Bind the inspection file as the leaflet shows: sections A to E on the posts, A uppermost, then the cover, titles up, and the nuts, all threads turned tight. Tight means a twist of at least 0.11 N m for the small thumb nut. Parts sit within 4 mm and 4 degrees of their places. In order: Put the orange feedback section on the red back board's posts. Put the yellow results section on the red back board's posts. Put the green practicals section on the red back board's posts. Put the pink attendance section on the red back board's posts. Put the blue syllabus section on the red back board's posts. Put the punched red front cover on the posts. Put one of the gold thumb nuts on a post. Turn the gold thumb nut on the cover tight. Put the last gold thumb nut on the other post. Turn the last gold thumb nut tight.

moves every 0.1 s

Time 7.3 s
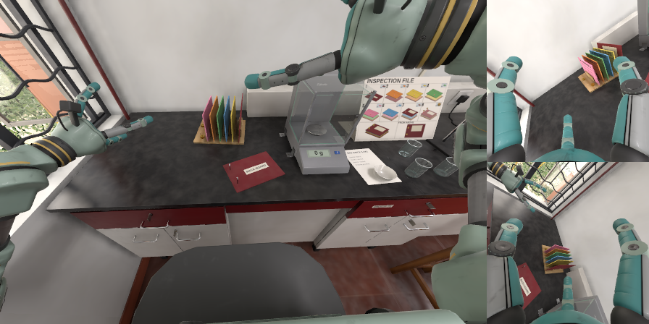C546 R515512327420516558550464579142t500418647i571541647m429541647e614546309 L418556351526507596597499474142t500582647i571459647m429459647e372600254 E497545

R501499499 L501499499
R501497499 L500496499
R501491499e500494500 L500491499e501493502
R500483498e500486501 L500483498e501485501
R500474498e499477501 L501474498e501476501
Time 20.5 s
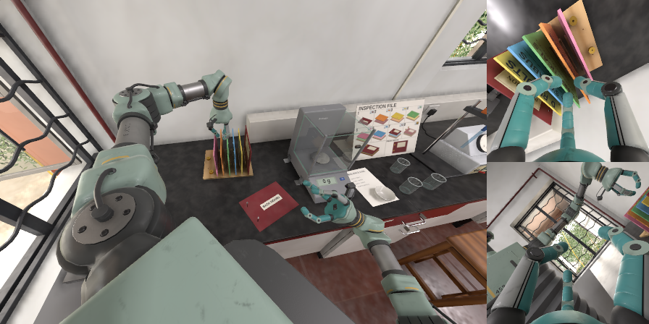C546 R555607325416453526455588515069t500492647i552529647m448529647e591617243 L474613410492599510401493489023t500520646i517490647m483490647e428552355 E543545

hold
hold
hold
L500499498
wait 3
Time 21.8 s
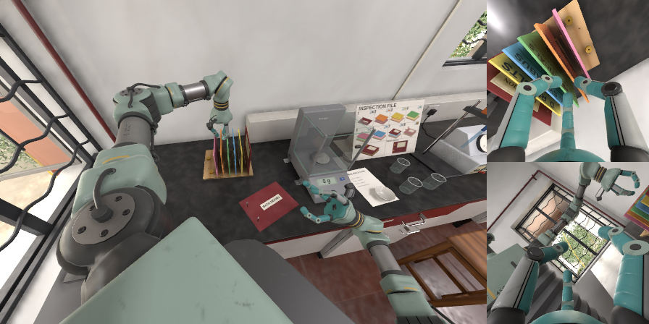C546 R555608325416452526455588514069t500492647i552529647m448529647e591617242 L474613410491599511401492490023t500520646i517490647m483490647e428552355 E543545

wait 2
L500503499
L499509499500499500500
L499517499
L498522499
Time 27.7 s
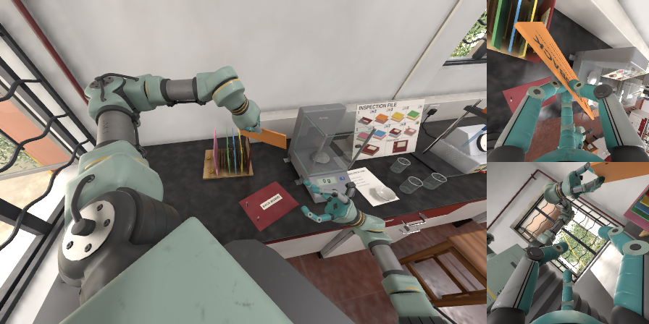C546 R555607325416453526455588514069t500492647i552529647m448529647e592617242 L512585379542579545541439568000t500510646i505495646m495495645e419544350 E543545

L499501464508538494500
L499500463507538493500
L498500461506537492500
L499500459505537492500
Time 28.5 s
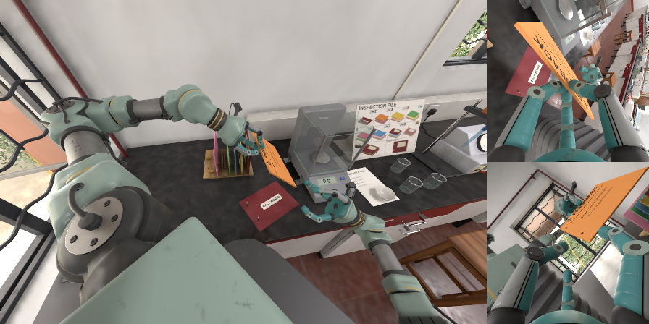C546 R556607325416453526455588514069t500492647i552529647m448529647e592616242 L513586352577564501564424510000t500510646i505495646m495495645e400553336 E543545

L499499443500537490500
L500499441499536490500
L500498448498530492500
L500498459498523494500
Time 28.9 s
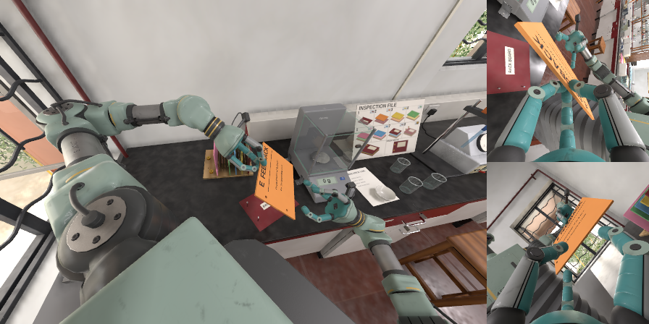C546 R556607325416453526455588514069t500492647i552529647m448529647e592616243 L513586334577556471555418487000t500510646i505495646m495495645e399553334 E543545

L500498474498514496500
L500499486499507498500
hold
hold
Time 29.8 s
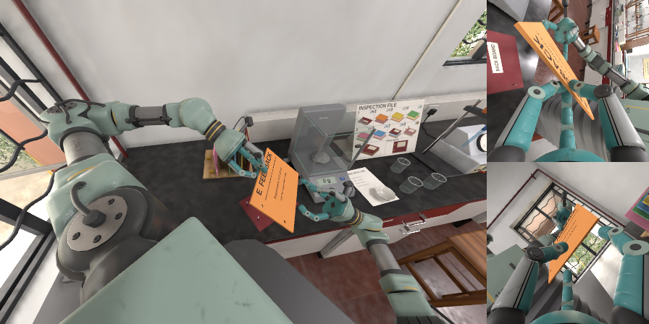C546 R552605326416453526455588514069t500492647i552529647m448529647e591617243 L513586329576554464552416484000t500510646i505495646m495495645e399553335 E543545

R470484508
R471483507
R477485504
R483489502 L500498498
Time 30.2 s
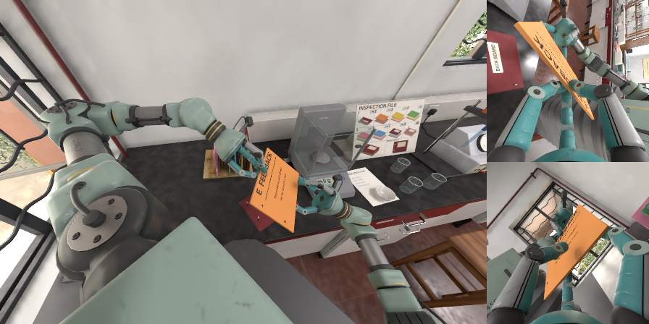C546 R543600329416452525454588514069t500492647i552529647m448530647e587619244 L513586329576554464552416484000t500510646i505495646m495495645e400553335 E543545

R490493501
hold
hold
hold
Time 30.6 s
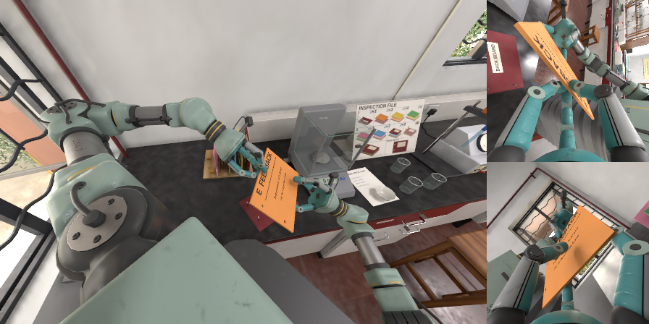C546 R541599330416452525454588514069t500492647i552529647m448530647e586619245 L513586329576554464552416484000t500510646i505495646m495495645e399553335 E543545

hold
Rt500519486i485492500m515492500
Rt500524483
Rt500523482i486492500m514492500
Rt500519479i488493500m512493500
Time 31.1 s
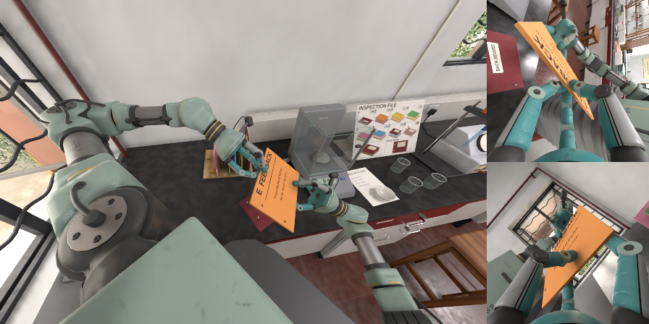C546 R541599330416452525454588514054t500510635i541525647m459525647e586619245 L513586329576554464552416484000t500510646i505495646m495495645e399553335 E543545

Rt500518478i489491499m512490499
Rt500517477m510490499
Ri493489499m507489499
Rt500516482m506489499
Rt500516483i495488499m505489499
Ri496489500m504489500
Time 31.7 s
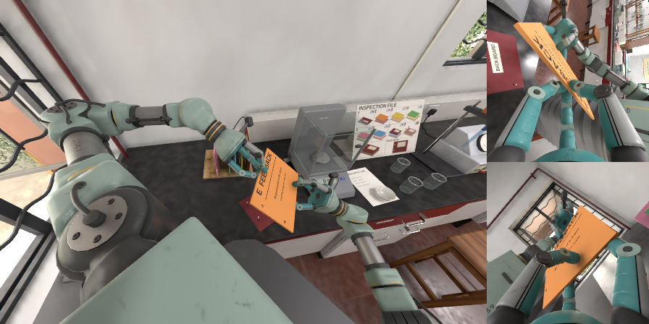C546 R541599330416452525454588514056t500513632i539528647m461528647e586619245 L513586329576554464552416484000t500510646i505494646m495494645e399553335 E543545

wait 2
Lt500488494i486510490m514509491
Lt500501500i499500500m501500500
Lt500502500i501499500m499499500
Lt500503500i502499500m498499500
Lt500503499i503499499m497499499
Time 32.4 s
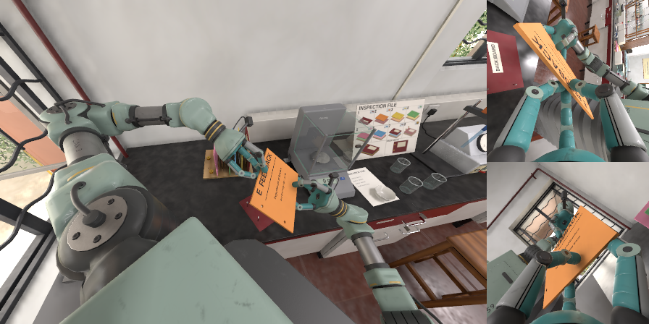C546 R541599330416452525454588514057t500514631i539529647m461528647e586619245 L513586329576554464552416484007t500512646i507492647m493492646e399553335 E543545

Lt500507500i509497499m493498500
Lt500507500i511497499m490498500
Li512498500m489498501
Li510500500m490499500
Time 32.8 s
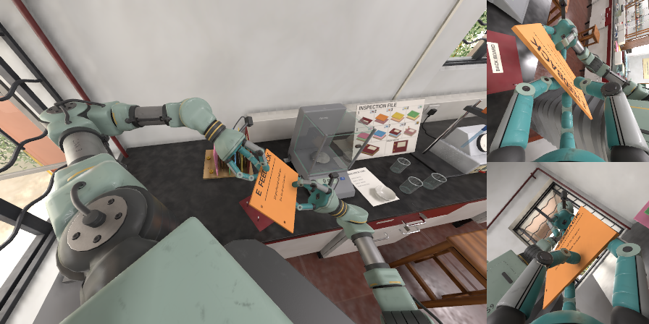C546 R541599330416452525454588514057t500513632i539529647m461528647e586619245 L513586329576554464552416484024t500519646i517488646m483489646e399553335 E543545

Li507501501m492500501
hold
hold
R500499498 L499498499i501502500m500501500
R502500497 L498497499i500502500m501502500
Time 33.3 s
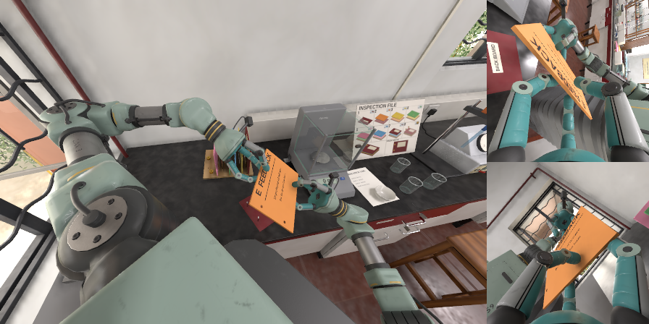C546 R541599330416452525454588514057t500514632i539529647m461528647e586619245 L513586329576554464552416484030t500520646i522488646m478489647e399553335 E543545

R505502496 L494494501i499503500m502502500
R510506495 L489491503i498503500m503502500
R512511495500501499500 L485491506500500503500i497503500m504502500
R513516497499504497500 L482495508500499507500i496503500m503500500
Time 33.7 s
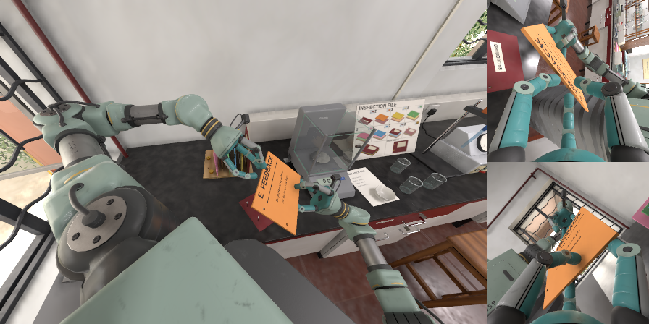C546 R543601329416452525455588514058t500515631i539529647m461529648e587619244 L510584330576554464552416484027t500520646i521491647m480490647e397554333 E543545

R510522501497509494500 L483506508501499514500i497500500
R507529507495515491500 L485519509502497522500i498499500
R504533511493519488500 L489531509503496529500m501500500
R503536515492522486500 L494539509504494533500
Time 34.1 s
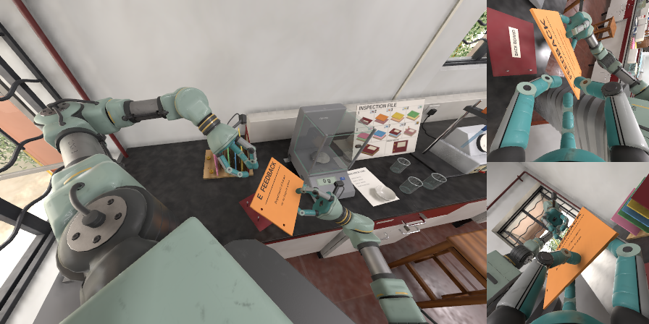C546 R546611331416461539465592516058t500514631i539529647m461529648e588622239 L504589334564569466569429484024t500520646i518491647m482490647e399553335 E543545

R504536517491523485500 L500543508505493534500
R505537519491523484500 L506546506506492534500
R506537520490522484500 L512548504507492534500
R507536521490521483500 L517550503508492534500e576496543
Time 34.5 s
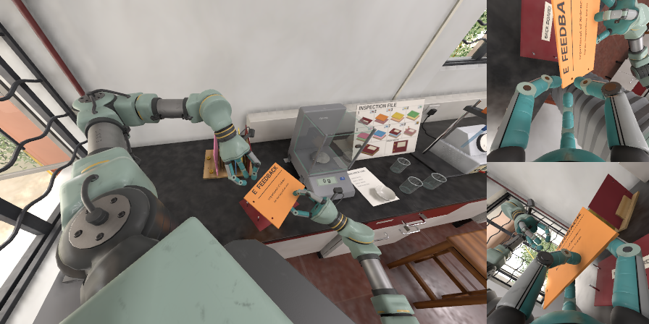C546 R547624339424481562486598512058t500514631i539529647m461529648e588626232 L504605337535590474591461488024t500520646i518490647m483490647e414551347 E543545

R508536522490521483500e499503495 L522552501510491533500e587497542
R510534523490520483500 L527553500511491532500
R510530520492518485500 L528548498511492528500
R508522516493514488500 L524538498509494522500
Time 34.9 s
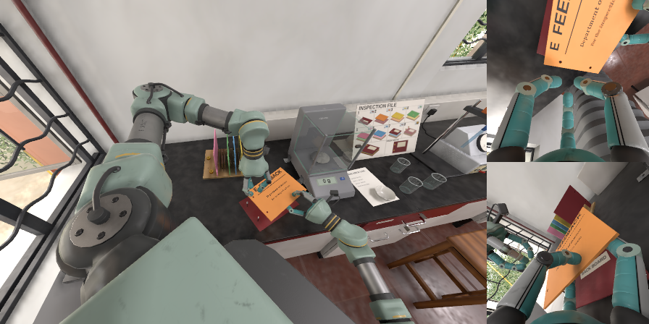C546 R550637347439502579506600502059t500515631i539529647m461530648e587627230 L511623338501599485600498495024t500520646i518490647m483490647e443551360 E543545

R506514510496509492500 L517525497506496514500
R503506505498505495500 L508512497504498507500
hold
hold
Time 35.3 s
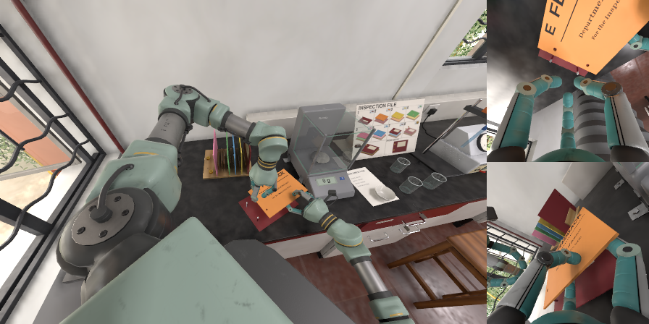C546 R552641350446509583514599498058t500514631i539529647m461529648e587626231 L514630338489599491599511499024t500520646i518490647m483490647e455553362 E543545

hold
R500498498 L501498499500500500500
hold
hold
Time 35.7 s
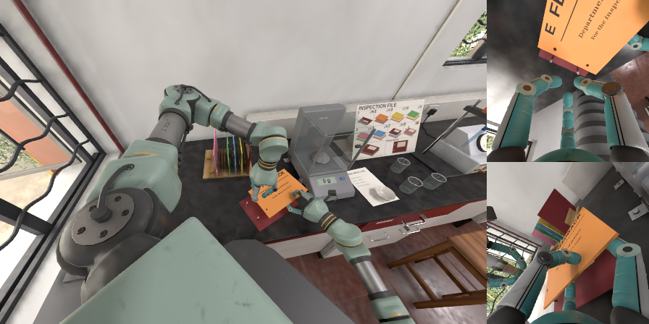C546 R552641350446510583514599498058t500514631i539529647m461529648e588626231 L515630338489599491599511499024t500520646i518490647m483490647e456553362 E543545

hold
hold
hold
R497499496
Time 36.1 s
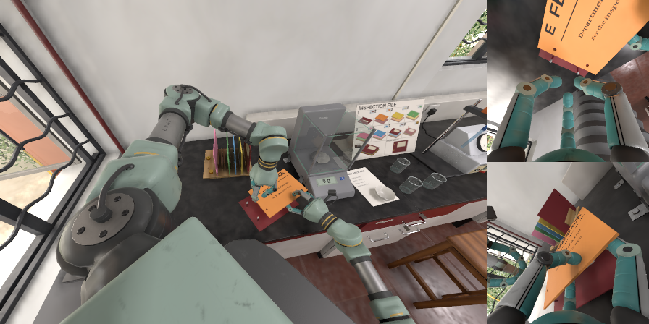C546 R552641350446510583514599498059t500515631i539529647m461530648e588626231 L515630338489599491599511499024t500520646i518490647m483490647e456553362 E543545

R494499494
R489501491
R485501489 L500499498
R482502488499500500500
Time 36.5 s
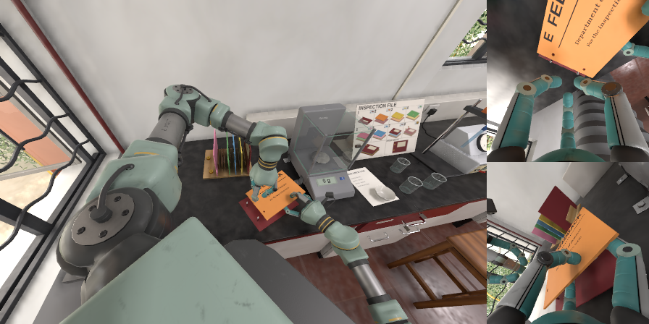C546 R548642348446510583514599498058t500514631i539529647m461529648e587627229 L515630338489599491599511499024t500520646i518490647m483490647e456553362 E543545

R482501488
R485501489
R489500491
R493501494
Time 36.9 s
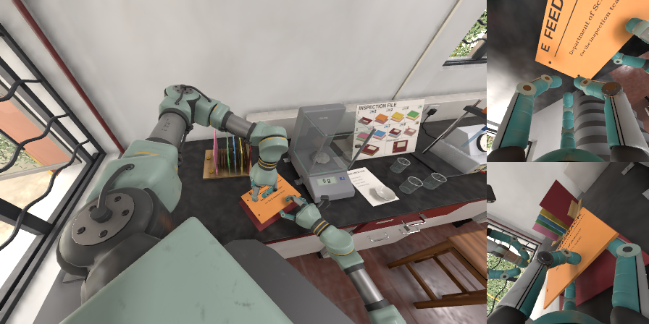C546 R544643345446511583514599497058t500514631i539529647m461529648e588628227 L515630338489599491599511499024t500520646i518490647m483490647e456553362 E543545

hold
R499502498
R500502499
R500504498
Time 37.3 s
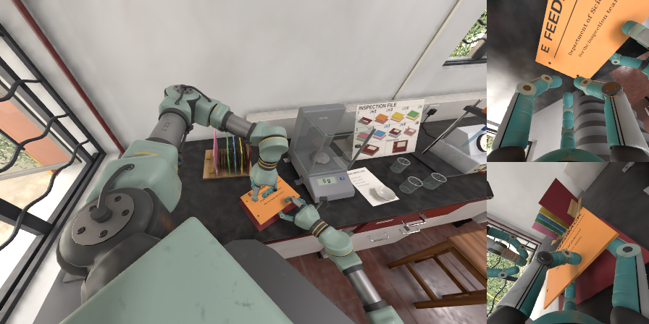C546 R543644345446511583514599497059t500515631i539529647m461530648e587628226 L515630338489599491599511499024t500520646i518490647m483490647e456553362 E543545

R500503498
R500503498
hold
hold
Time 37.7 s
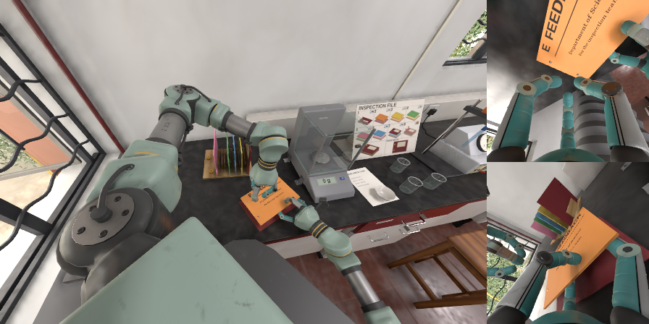C546 R543646345446511583514599497058t500515631i539529647m461529648e585629226 L515630338489599491599511499024t500520646i518490647m483490647e456553362 E543545

hold
hold
R500499499 L500496503501495500500
R499500499 L500493508502489501500
R499502498 L500489516504479502500
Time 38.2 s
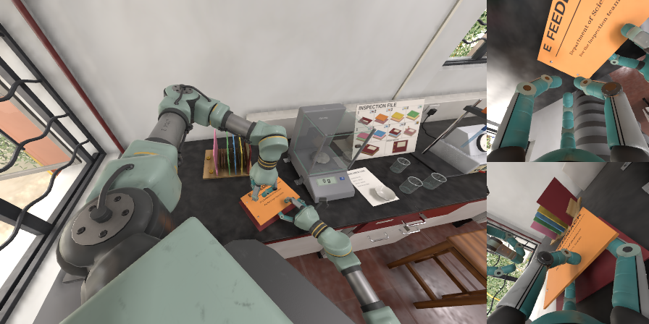C546 R543646345446511583514599497058t500515631i539529647m461529648e585629226 L515629339489599491599511504024t500520646i518490647m483490647e455553362 E543545

R499503498 L500486522505471502500
R500504498 L500484527506465502500
R500504499 L500483529506463502500
R500505499 L499484530507462502500
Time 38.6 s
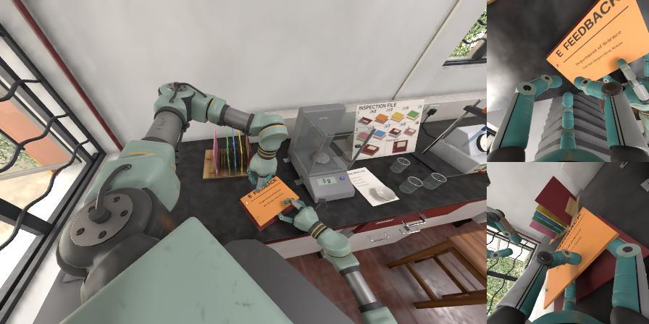C546 R543648345446511583514599497059t500515631i539529647m462530648e584630226 L515625348490599493591512539024t500520646i518490647m483490647e453551362 E543545

R500506498 L499484530507462502500
R500505498 L499485530507462502500
R500504498 L498486529506462502500
L497487529506462502500
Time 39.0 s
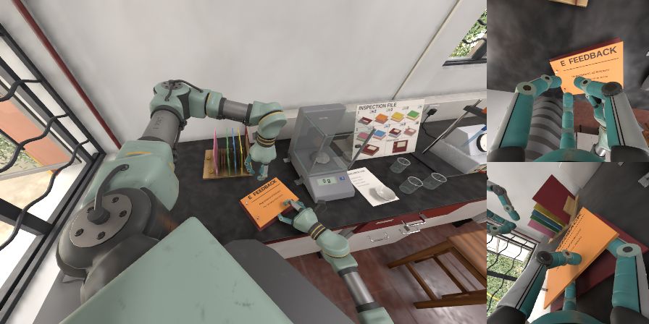C546 R543650345446511583514599497059t500515631i539530647m462530648e582631226 L514620358490599496566510574024t500520646i518490647m483490647e451550361 E543545

R500501498 L496487529507462501500
L496488529507462501500
L495489529507463501500
L495490529507463500500
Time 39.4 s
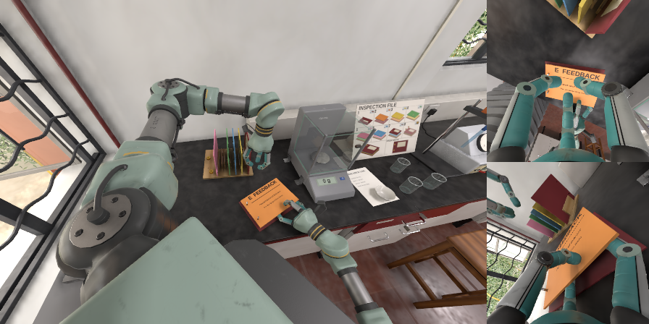C546 R543651344446511583514599497058t500514631i539529647m462530648e581631226 L513617368490599498528505596024t500520646i518490647m483490647e450550361 E543545

L494490529507463500500
L493491528507462500500
L492492529507462500500e501499500
L492492529507462499500e501497500
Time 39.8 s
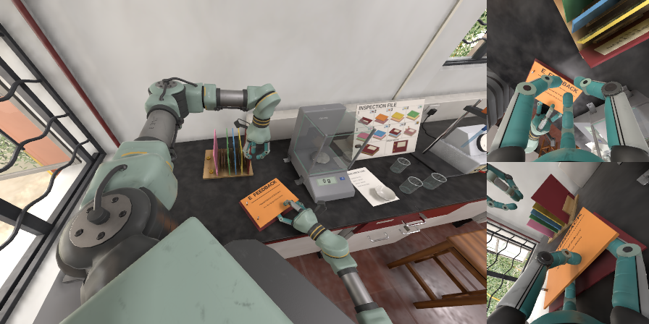C546 R543651344446511583514599497059t500515631i539530647m462530648e581631226 L511614378490599501486497599024t500520646i518490647m483490647e449550361 E543545

L492493529507462499500e501499500
L492493528507462498500
L491494528506462498500
L490495528506462498500
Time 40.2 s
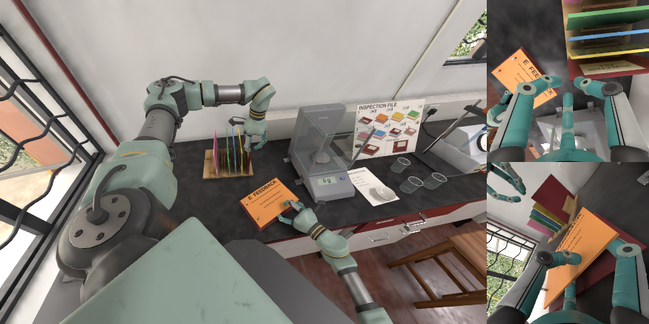C546 R543650344446511583514599497059t500515631i539530647m462530648e582631226 L508612388490599504445491583024t500520646i518490647m483490647e448549361 E543545

L489496528506462498500
L489497529507462498500
L488498528507463497500
L488499528507463497500
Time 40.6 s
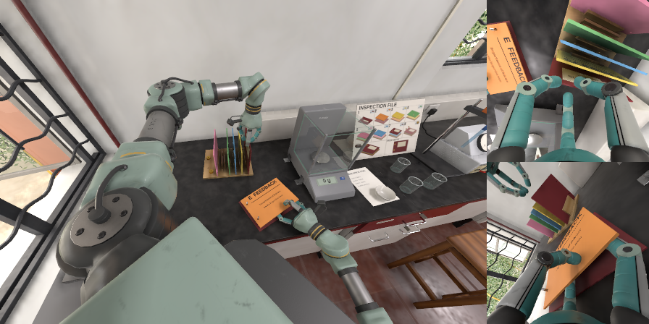C546 R543650344446511583514599497058t500515631i539529647m462530648e582631226 L505612398490599506415488551024t500520646i518490647m483490647e448550361 E543545

L487499528507463497500
L486500528506463497500
L487500526506464497500
L489500521505470497500
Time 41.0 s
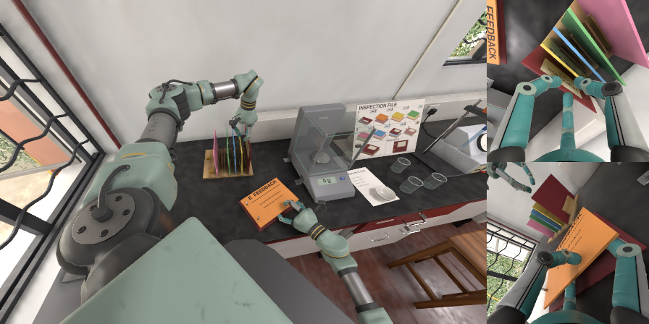C546 R543650344446511583514599497059t500515631i539530647m462530648e582631226 L500612408490599509401489511024t500520646i518490647m483490647e449552361 E543545

L491500516505477498500
L494499509503486499500
hold
hold
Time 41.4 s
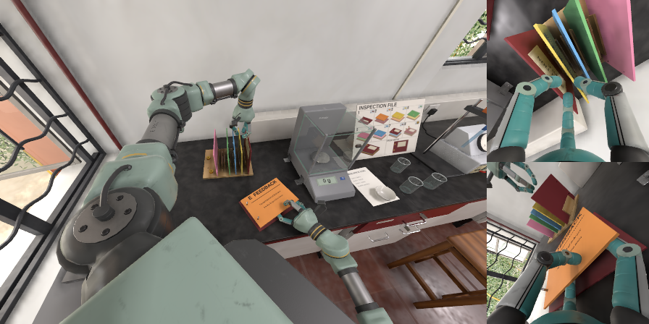C546 R543650344446511583514599497059t500515631i539530647m462530648e582631226 L498613413490599511401491490024t500520646i518490647m483490647e449553361 E543545

hold
hold
hold
Rt500482514i514508500m486508500
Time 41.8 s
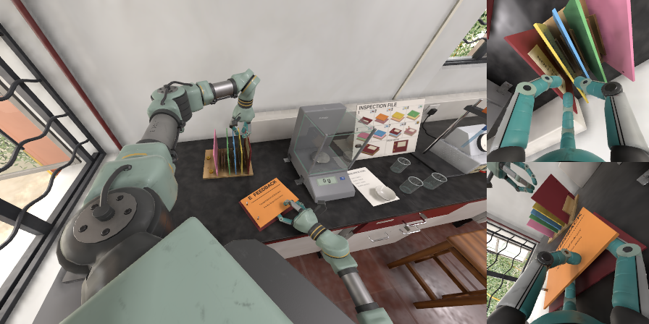C546 R543650344446511583514599497058t500514631i539530647m461530648e582631226 L498613413490599511401491489024t500520646i518490647m483490647e449553361 E543545

Rt500476517i516508499m484508499
Rt500476517i517506499m483506499
Rt500479510i515505497m488504498
Rt500489504i511501497m499499499
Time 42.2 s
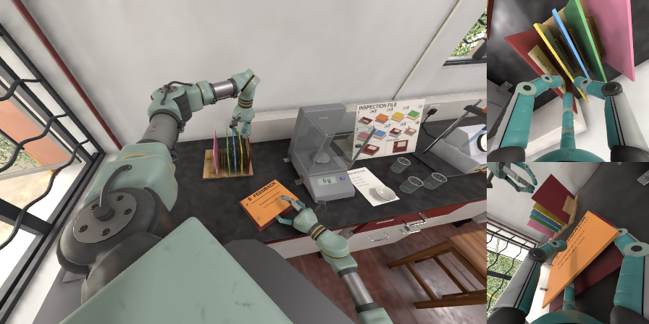C546 R543650344446511583514599497082t500487649i557538646m444536647e582631226 L498613413490599511401491489024t500520646i518490647m483490647e449553361 E543545

Rt500495501i504498498m504498500
Rt500498501i493494500m511496500
Rt500498502i491494501m506498501
hold
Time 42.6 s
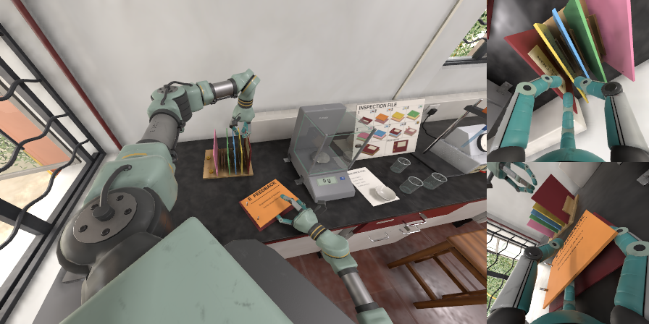C546 R543650344446511583514599497077t500483651i554533646m452533647e582631226 L498613413490599511401491489024t500520646i518490647m483490647e449553361 E543545

Rm499500501
Rm499500500
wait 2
R501498497 L500503498
R503498494 L500508498
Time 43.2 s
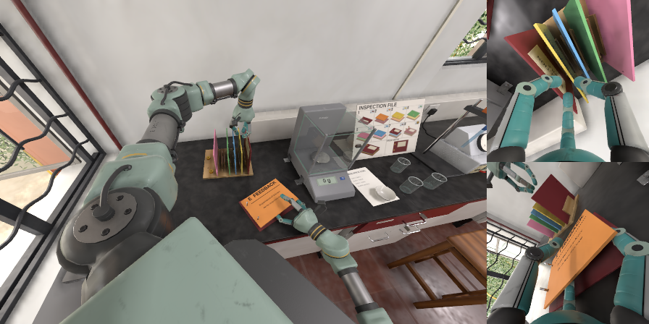C546 R543650344446511583514599497076t500482652i552533646m451534647e582631226 L498613413490599511401491489024t500520646i518490647m483490647e449553361 E543545

R505498490 L499516498
R507498487 L499521499
R509498485 L498523500
R509498484 L498522500
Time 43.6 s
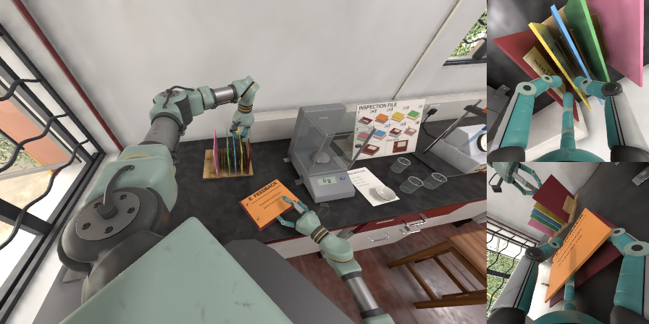C546 R545650341446511583514599497076t500482652i552533646m451534647e584631222 L497619413490599511401491489024t500520646i518490647m483490647e449557361 E543545

R510499484 L499517500
R510498483 L499512499
R510498484 L500506499
R510498484
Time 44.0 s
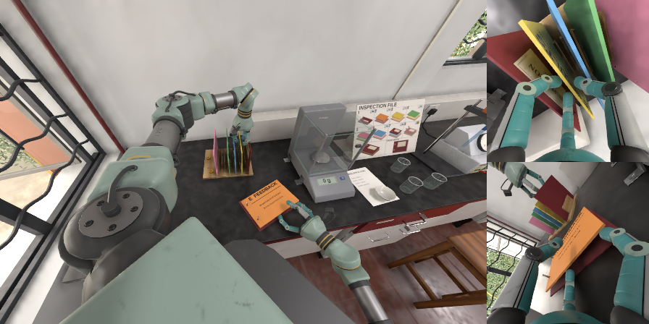C546 R549650336446511583514599496076t500482652i552533646m451534647e586631217 L497625414490599511401491489024t500520646i518490647m483490647e450559361 E543545

R508498487
R506499490t500504498i499499500m499499500
Rt500507497m498498500
Rt500507496m498497499
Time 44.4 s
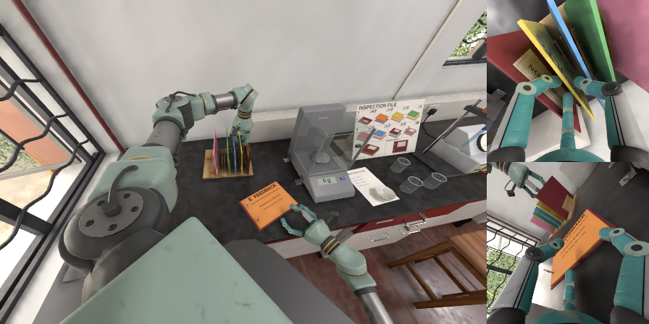C546 R551650333446511583514599497073t500486651i551532646m450533647e587631215 L497625414490599511401491489024t500520646i518490647m483490647e450560361 E543545

Rt500505496
Rt500503497
Rt500502499m499499500
hold
Rt500501500
R500498498 Lt500497500i496502500m504502500
R501493497 Lt500496500i495502500m505503500
